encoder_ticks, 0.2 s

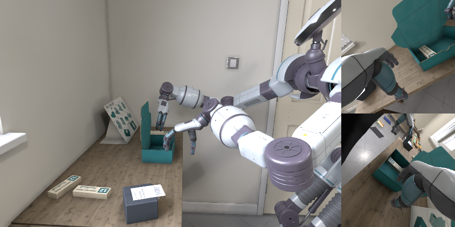R joints 71 43 -20 73 83 -90 -80, 808 -419 900, 21 -1 -98, 9 100 1, 64, tips 21 16 154, 30 100 155, 6 100 154. L joints 89 33 -75 117 24 -84 72, 712 -18 906, 17 -2 -99, -98 10 -17, 101, tips 21 3 154, 30 -118 155, 6 -118 155. Torso joints 440. Base. Camera 794 1027 1333, -3 -97 -24, -100 3 1
2854,2535,1823,2884,2988,1020,1138,64,21,16,154,30,100,155,6,100,154,3057,2424,1192,3375,2320,1096,2866,101,21,3,154,30,-118,155,6,-118,155,440,0,0,2048

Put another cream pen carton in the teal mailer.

2873,2558,1823,2819,2983,1001,1072,65,21,16,154,30,100,155,6,100,154,3057,2424,1192,3374,2320,1096,2865,101,21,3,154,30,-118,155,6,-118,154,440,0,0,2048
